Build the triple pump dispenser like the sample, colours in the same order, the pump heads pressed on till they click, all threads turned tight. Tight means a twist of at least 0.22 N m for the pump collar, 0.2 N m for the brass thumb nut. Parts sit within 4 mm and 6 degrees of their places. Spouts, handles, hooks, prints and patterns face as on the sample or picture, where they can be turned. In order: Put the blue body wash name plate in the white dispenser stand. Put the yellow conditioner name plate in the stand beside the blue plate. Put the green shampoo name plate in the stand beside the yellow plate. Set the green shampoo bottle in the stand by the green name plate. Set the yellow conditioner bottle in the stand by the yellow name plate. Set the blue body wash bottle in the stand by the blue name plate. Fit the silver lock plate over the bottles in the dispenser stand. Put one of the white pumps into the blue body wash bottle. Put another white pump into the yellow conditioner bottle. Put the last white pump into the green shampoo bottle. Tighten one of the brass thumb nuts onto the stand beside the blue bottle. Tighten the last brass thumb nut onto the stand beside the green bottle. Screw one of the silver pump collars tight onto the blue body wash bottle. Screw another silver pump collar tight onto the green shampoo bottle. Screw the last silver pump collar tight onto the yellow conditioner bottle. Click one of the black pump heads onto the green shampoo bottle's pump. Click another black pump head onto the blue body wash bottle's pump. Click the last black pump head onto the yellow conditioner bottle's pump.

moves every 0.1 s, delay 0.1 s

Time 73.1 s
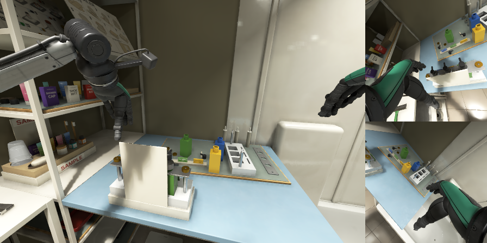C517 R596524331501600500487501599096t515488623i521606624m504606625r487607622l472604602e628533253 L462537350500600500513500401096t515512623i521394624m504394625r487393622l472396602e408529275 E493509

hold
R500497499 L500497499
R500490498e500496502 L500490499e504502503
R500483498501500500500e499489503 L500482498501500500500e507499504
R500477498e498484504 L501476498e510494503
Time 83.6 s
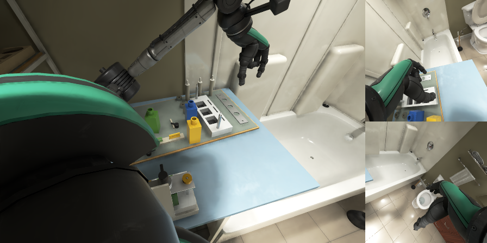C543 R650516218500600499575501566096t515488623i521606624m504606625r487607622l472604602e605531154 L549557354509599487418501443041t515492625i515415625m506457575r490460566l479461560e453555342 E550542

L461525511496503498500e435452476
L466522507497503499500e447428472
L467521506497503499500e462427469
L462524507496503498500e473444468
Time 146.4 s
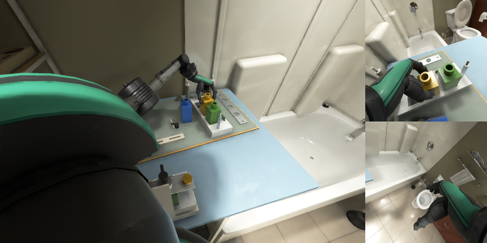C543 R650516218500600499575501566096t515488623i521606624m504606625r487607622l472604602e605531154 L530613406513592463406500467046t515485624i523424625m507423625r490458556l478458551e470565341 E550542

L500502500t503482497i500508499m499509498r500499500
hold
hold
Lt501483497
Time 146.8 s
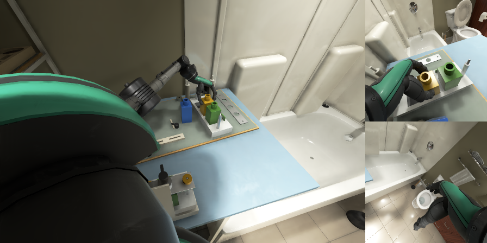C543 R650516218500600499575501566096t515488623i521606624m504606625r487607622l472604602e605531154 L530614406513592463406500467046t516485624i524423625m506424625r490457556l478458551e470565341 E550542

L500500500t500492499i500504499m500504499
Lt499500500i500499500m500499500
Lt500501500
Lt500501500i500498500m500498500
Lt500502500i500498500m500498500
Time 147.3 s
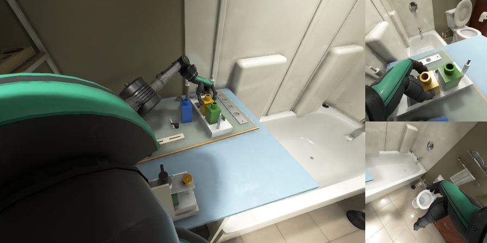C543 R650516218500600499575501566096t515488623i521606624m504606625r487607622l472604602e605531154 L530614406513592463406500467049t516486624i524422625m506422626r490457556l478458551e470565341 E550542

Lt500503500i500497500m500497500
Lt500504500i500496500m500495500r500500503l500501501
Lt500502500r500502506l501502505
Lr500501503l501501504
Lr500502505l501502504
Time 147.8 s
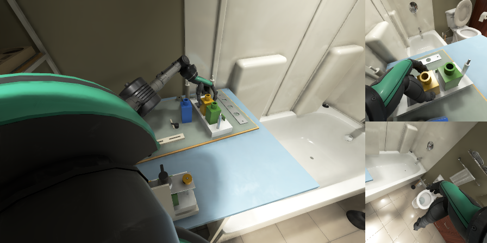C543 R650516218500600499575501566096t515488623i521606624m504606625r487607622l472604602e605531154 L530614406513592463406500467059t516490624i524417625m506416626r490458560l478460554e470565341 E550542

L499493499r500501505l500501504
L499482499l500501504
L499470499501501500500t499502500i500497500m500498500l500500502
L497460499503501501500l501500501e484490504
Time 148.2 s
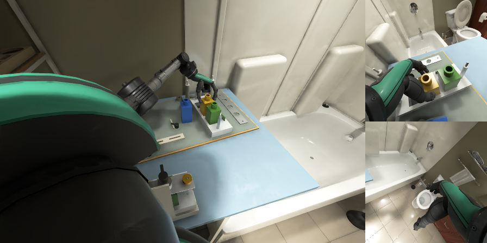C543 R650516218500600499575501566096t515488623i521606624m504606625r487607622l472604602e605531154 L530609406513592463406500467059t516490624i524417625m506416626r490459565l478461559e469565341 E550542

L485463497507503502500
L470474493511505503500t500501500
L459483490514506504500
L455489489515506504500
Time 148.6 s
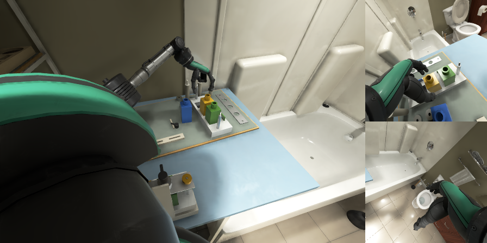C543 R650516218500600499575501566096t515488623i521606624m504606625r487607622l472604602e605531154 L521595404508597476404500472063t515492624i524414625m506414625r490459566l479461559e456562341 E550542

L459499490514506503500
L465511491513506503500e452469485
L478518493511505502500e466467489
L490519496507503502500e483477494
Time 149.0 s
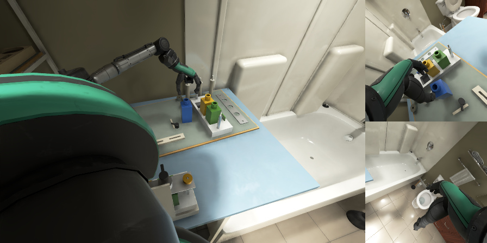C543 R650516218500600499575501566096t515488623i521606624m504606625r487607622l472604602e606531155 L505596401501600497402500481063t515492624i524414625m506414625r490459566l479461559e433554335 E550542

L497515499503502501500e495492498
Le499500499
hold
hold
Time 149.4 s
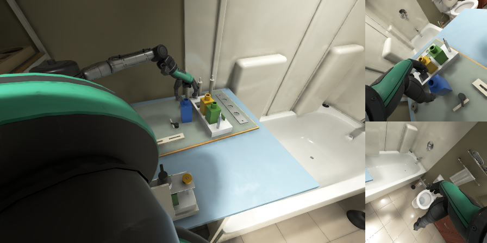C543 R650516218500600499575501566096t515488623i521606624m504606625r487607622l472604602e605531155 L503601400499600502401500484063t515492624i524414625m506414625r490459566l479461559e428548333 E550542

L500501499
L500510499
L500519500500499500500
L500526500
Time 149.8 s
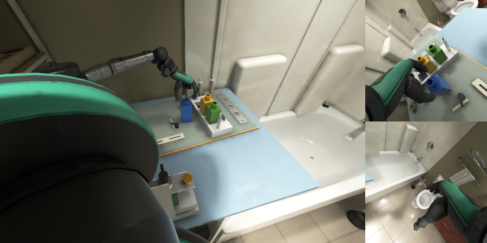C543 R650516218500600499575501566096t515488623i521606624m504606625r487607622l472604602e605531155 L503604400500600501401500484063t515492624i524414625m506414625r490459566l479461559e428549333 E550542

L500528500
L500525499
L500518500
L500510500501499500500
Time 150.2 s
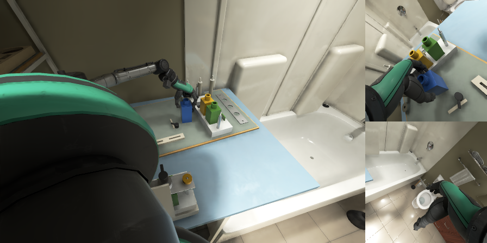C543 R650516218500600499575501566096t515488623i521606624m504606625r487607622l472604602e605531154 L503615400499600501401500483063t515492624i524414625m506414625r490459566l479461559e429554332 E550542

hold
L500499500500500500500
Lt500497500i500503500m500503500
L499500500t500495500i500505500m500505500
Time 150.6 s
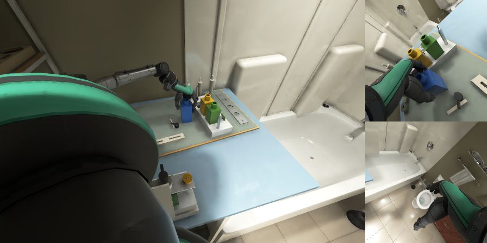C543 R650516218500600499575501566096t515488623i521606624m504606625r487607622l472604602e605531155 L503617400500600502402500482063t515492624i524414625m506414625r490459566l479461559e430555332 E550542

Li500505500m500505500
Lt500496500i500505500m500505500
Lt500496500i500505500m500505500
Lt500496500i500505500m500505500
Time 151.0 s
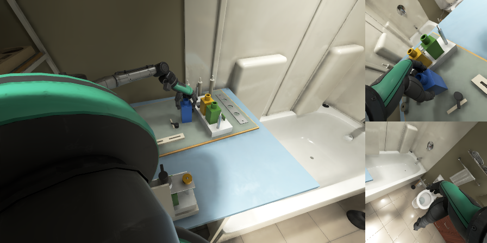C543 R650516218500600499575501566096t515488623i521606624m504606625r487607622l472604602e605531155 L503617400499600502402500482052t515487624i524420625m506420626r490459566l479461559e430555332 E550542

Lt500501500i499500500m500501500
Lt500494499i499502500m500503499
Lt501486498i499505499m500506498r500500497l500499498
Lt501482498i499509499m500508498l501500497
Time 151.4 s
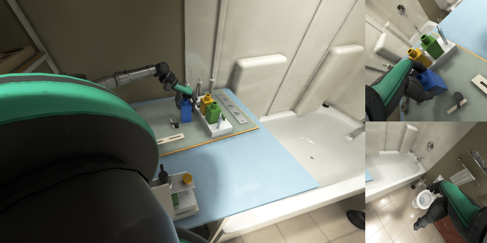C543 R650516218500600499575501566096t515488623i521606624m504606625r487607622l472604602e605531155 L503617400499600502402500482049t515486624i523422626m506422626r490459566l479461559e430555332 E550542

Lt501484498r500500497l501500497
Lt501483497i500510499m500510498r500500497l501500498
Ll500500498
Lr500500497l500500498
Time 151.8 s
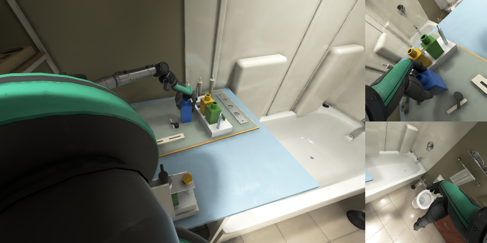C543 R650516218500600499575501566096t515488623i521606624m504606625r487607622l472604602e605531155 L503617400499600502402500482046t515484624i524423625m506423625r490459561l479461555e430555332 E550542

Ll500500498
L500498500r500499497l500499498
L500490501500499499500
L499480504499498499500
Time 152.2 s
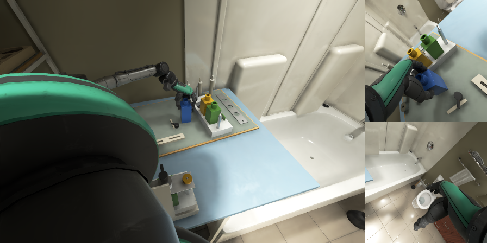C543 R650516218500600499575501566096t515488623i521606624m504606625r487607622l472604602e605531154 L503616400500600502402500482046t515484624i524423625m507423625r490459558l479460553e430555332 E550542

L497472514498497498500t501482497r500499498l500499499
L495469526498496497500
L496476539498496496500
L500485545498496496500r499499499l500499499
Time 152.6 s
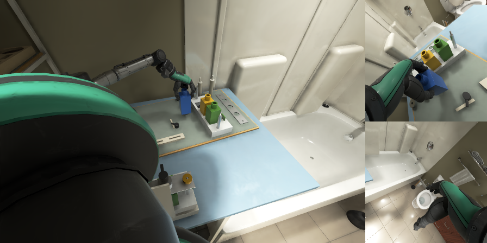C543 R650516218500600499575501566096t515488623i521606624m504606625r487607622l472604602e606531155 L501605409504600499403503477046t515484624i524423625m507423625r490458556l478459552e432556334 E550542

L518491537498495496500
L535491525498495497500
L543492513498496497500
L542496504499496497500
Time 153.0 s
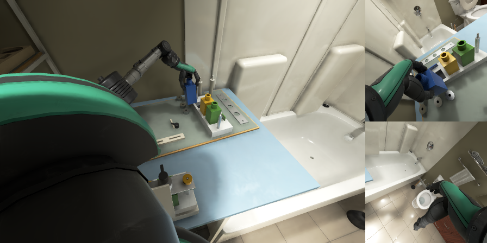C543 R650516218500600499575501566096t515488623i521606624m504606625r487607622l472604602e605531154 L510601422510599495405508470046t515484624i524423626m507423625r489457556l478458551e454560341 E550542

L529505500500496498500
L515511500500498498500
L505508500
L501502500
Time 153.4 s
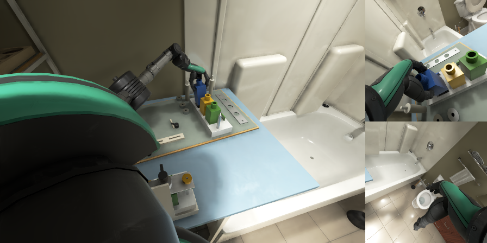C543 R650516218500600499575501566096t515488623i521606624m504606625r487607622l472604602e605531155 L521604423514599494407511466046t515484624i524423626m507423625r489457556l478458551e463561342 E550542

hold
hold
hold
hold
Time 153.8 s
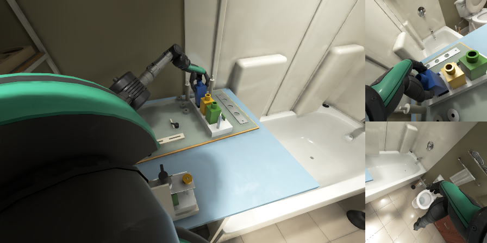C543 R650516218500600499575501566096t515488623i521606624m504606625r487607622l472604602e605531154 L521604423514599494407511466046t515484624i524423626m507423625r489457556l478458551e463561342 E550542

L500503500
L500506500
L501506500
L500504500
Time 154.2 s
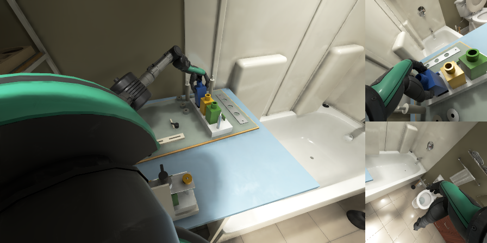C543 R650516218500600499575501566096t515488623i521606624m504606625r487607622l472604602e605531154 L521606423514599494407511466046t515484624i524423626m507423625r489457556l478458551e464562342 E550542

L498502501
L495501501501500500500
L495499502
L495499502
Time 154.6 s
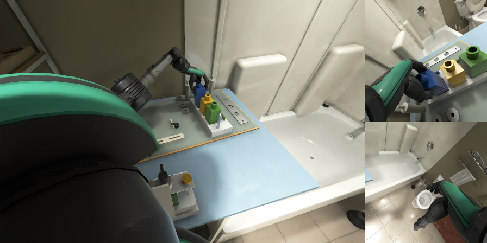C543 R650516218500600499575501566096t515488623i521606624m504606625r487607622l472604602e605531154 L520608423514599495407511466046t515484624i524423626m507423625r489457556l478458551e464562342 E550542

L499500500501500502500
L503502498502500505500
L505503497503500507500
L505504497504500508500
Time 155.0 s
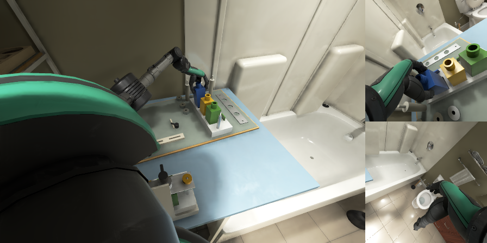C543 R650516218500600499575501566096t515488623i521606624m504606625r487607622l472604602e605531154 L520608423509600497406508466046t515484624i524423625m507423625r489457556l478458551e464562342 E550542

L506504497503500507500
L506504496502500505500
L505504497502500503500
L504504498
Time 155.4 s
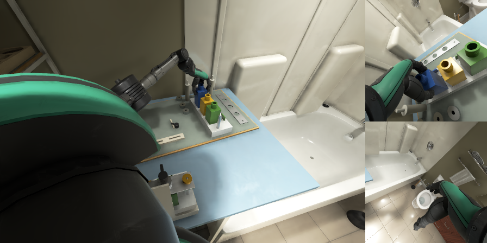C543 R650516218500600499575501566096t515488623i521606624m504606625r487607622l472604602e605531154 L523610422501600501406501467046t515484624i524423625m507423625r489457556l478458551e463563341 E550542

L502505498
L501506499
L500505500
L500504500
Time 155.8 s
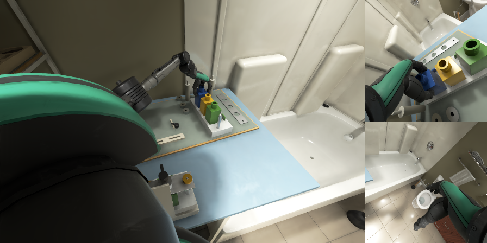C543 R650516218500600499575501566096t515488623i521606624m504606625r487607622l472604602e605531154 L524613422500600502406501467046t515484624i524423626m507423625r489457556l478458551e464564341 E550542

L500502500
L500501500
hold
hold
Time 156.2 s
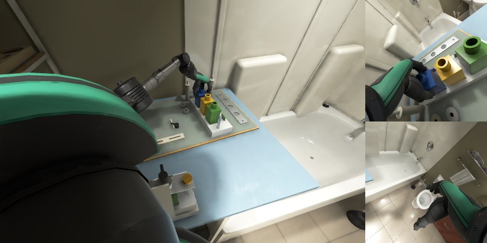C543 R650516218500600499575501566096t515488623i521606624m504606625r487607622l472604602e605531154 L524615422500600502406501467046t515484624i524423626m507423625r489457556l478458551e464565341 E550542

L500500499t501487498i499507499m499507498
Lt500495500i500502500m500502500
Lt500501500i500499500m500499500
Lt500501500i500499500m500499500
Lt500501500i500498500m500498500
Lt500502500i500498500m500498500
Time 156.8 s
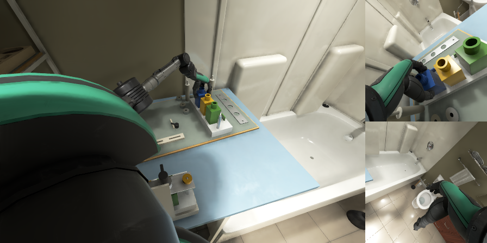C543 R650516218500600499575501566096t515488623i521606624m504606625r487607622l472604602e605531155 L524615422500600502406501467050t515487624i524421626m506421626r489457556l478458551e464565341 E550542

Lt500505500i500494500m500495500r500501501l500501501
Lt500504500i500496500r500501502
Lt500502500r500502506l501502505
Lr500501504l501501504
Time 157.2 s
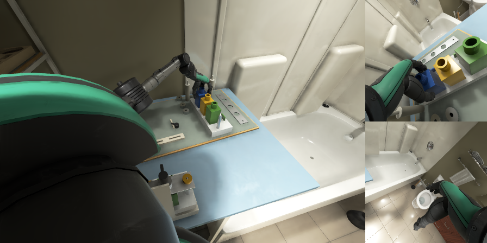C543 R650516218500600499575501566096t515488623i521606624m504606625r487607622l472604602e605531155 L524615422500600502406501467059t515491624i524416626m506416626r490458557l478459552e464565341 E550542

L500498500l501502504
L500490500r501502503l501501504
L500481500r501502503
L499471500r500501503
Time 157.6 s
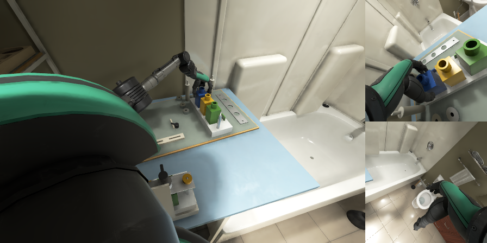C543 R650516218500600499575501566096t515488623i521606624m504606625r487607622l472604602e605531154 L524612422500600502406501467059t515491624i524416626m506416626r490461563l479462558e464565341 E550542

L499464499e495485505
L500462500r500499501l500499501e497484505
L500466500r500499501
L500475499r500499501
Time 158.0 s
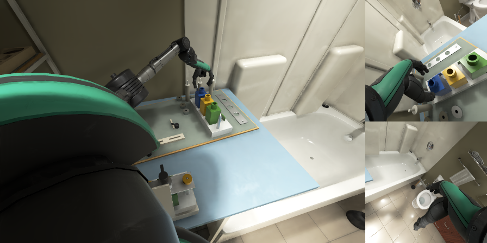C543 R650516218500600499575501566096t515488623i521606624m504606625r487607622l472604602e605531154 L524597422500600502406501467059t515491624i524416626m506416626r490461565l479461559e462559343 E550542

L500481500
L500490500
hold
L500500500
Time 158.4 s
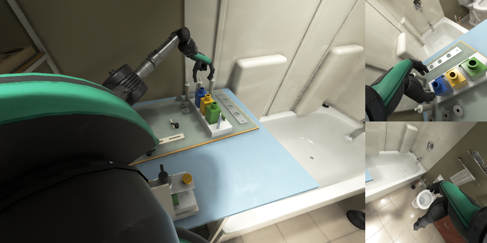C543 R650516218500600499575501566096t515488623i521606624m504606625r487607622l472604602e605531154 L524591422500600502406501467059t515491624i524416626m506416626r490460566l479461560e462557343 E550542

hold
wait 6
B500500499
B500501497
B500501495
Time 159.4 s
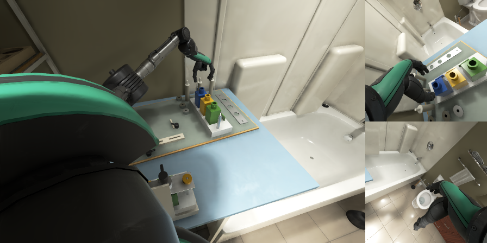C543 R650516218500600499575501566096t515488623i521606624m504606625r487607622l472604602e605531155 L524591422500600502406501467059t515491624i524416626m506416626r490460566l479461560e462557343 E550542

L500500500 B500501493
B500501492
B500501491
B500501489
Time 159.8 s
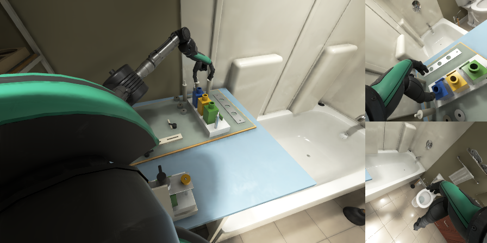C543 R650516218500600499575501566096t515488623i521606624m504606625r487607622l472604602e606531155 L524591422500600502406501467059t515491624i524416626m506416626r490460566l479461560e462557343 E550542

B500502488
B499502487
B499502486
B500502485
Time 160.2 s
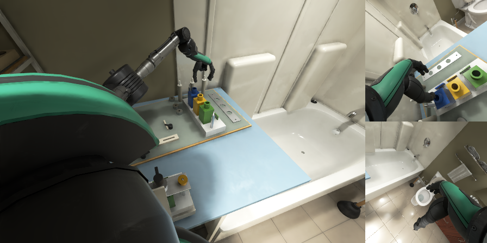C543 R650516218500600499575501566096t515488623i521606624m504606625r487607622l472604602e606531155 L524591422500600502406501467059t515491624i524416626m506416626r490460566l479461560e461557343 E550542

B500503484
B500503483
B500503483
B500502483
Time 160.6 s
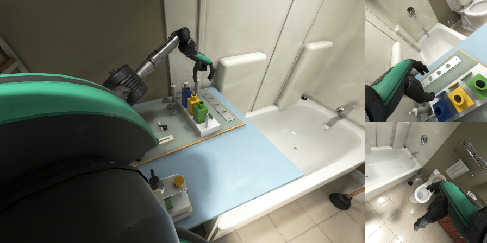C543 R650516218500600499575501566096t515488623i521606624m504606625r487607622l472604602e606531155 L524591422500600502406501467059t515491624i524416626m506416626r490460566l479461560e461557343 E550542

B500502483
B500502482
B500503482
B499503483
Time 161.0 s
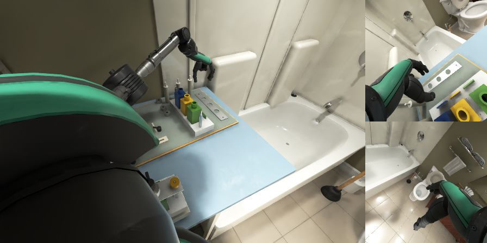C543 R650516218500600499575501566096t515488623i521606624m504606625r487607622l472604602e606531155 L524591422500600502406501467059t515491624i524416626m506416626r490460566l479461560e461557343 E550542

B499503484
B500502484
B500502484
B500502485
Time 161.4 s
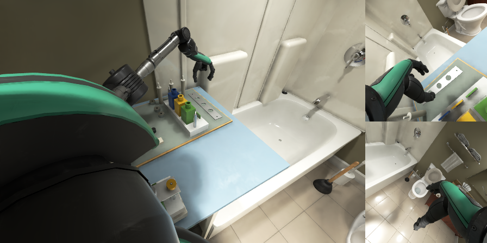C543 R650516218500600499575501566096t515488623i521606624m504606625r487607622l472604602e606531155 L524591422500600502406501467059t515491624i524416626m506416626r490460566l479461560e462557343 E550542

B500502487
B500502488
B500502489
B500502490
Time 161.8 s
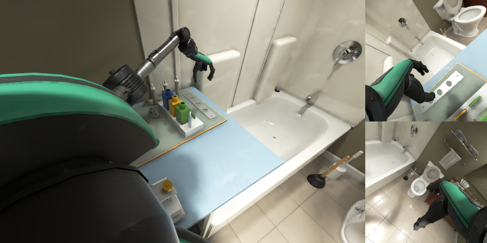C543 R650516218500600499575501566096t515488623i521606624m504606625r487607622l472604602e606531155 L524591422500600502406501467059t515491624i524416626m506416626r490460566l479461560e461557343 E550542

B500501492
B500501493
B500500495
B500500496
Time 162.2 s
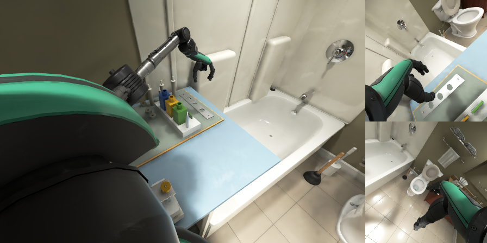C543 R650516218500600499575501566096t515488623i521606624m504606625r487607622l472604602e606531155 L524591422500600502406501467059t515491624i524416626m506416626r490460566l479461560e462557343 E550542

hold
hold
hold
hold
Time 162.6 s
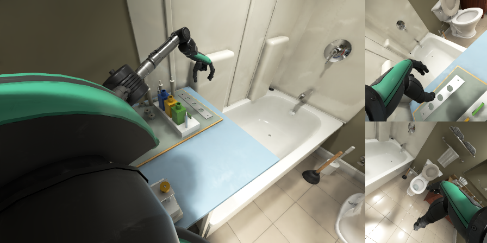C543 R650516218500600499575501566096t515488623i521606624m504606625r487607622l472604602e605531154 L524591422500600502406501467059t515491624i524416626m506416626r490460566l479461560e462557343 E550542

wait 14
Li499499500m500501499
Lt500504501i498494501m499509498
Lt500512501i495486501m498527483
Lt501518499i494482498m499535465
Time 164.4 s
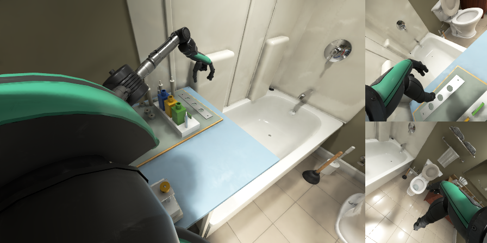C543 R650516218500600499575501566096t515488623i521606624m504606625r487607622l472604602e605531154 L524591422500600502406501467061t515493625i523412627m506423624r490460566l479461560e462557343 E550542

Lt500516498i493486497m501527455
Lt500510498
hold
Lm500500496
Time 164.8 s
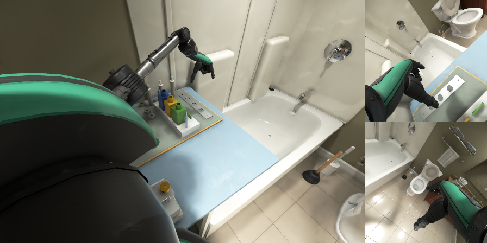C543 R650516218500600499575501566096t515488623i521606624m504606625r487607622l472604602e605531154 L524591422500600502406501467071t515512623i515395624m506456577r490460566l479461560e462557343 E550542

hold
Lm500500499
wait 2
L499511500500498500500t500494501i500505501
L498525501500496500500t500489502i500512502
L497537501500494500500t500486501i500516498
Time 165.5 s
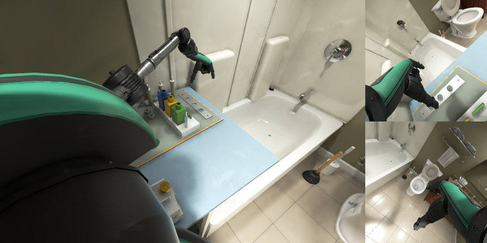C543 R650516218500600499575501566096t515488623i521606624m504606625r487607622l472604602e605531154 L524593422500600502406501465070t515511623i515396624m506456574r490460566l479461560e461558343 E550542

L498545501500492500500t500488497i500514494
L497550502500491500500t500490492i500511489
L497551502500491500500t500491488i500504492
L497548501500492500500t500498495i500503494
